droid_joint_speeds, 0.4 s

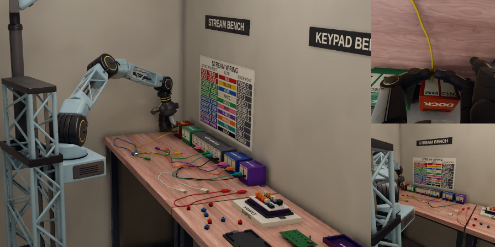R joints -47 63 -38 57 30 60 -62, 877 430 45, 19 -4 -98, 22 98 0, 4, tips 0 -16 159, 30 95 176, 0 11 161, -30 95 176. Torso joints 469. Base. Camera -900 -2158 818, 57 79 -23, 81 -58 1

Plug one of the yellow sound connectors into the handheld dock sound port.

[0.00, 0.00, 0.00, 0.01, 0.00, 0.00, 0.00, 0.94, 0.000, -0.031, 0.015, 0.000, 0.018, -0.008, 0.000, 0.046, 0.023, 0.000, 0.018, -0.008, 0.000, 0.000, 0.000, 0.000]
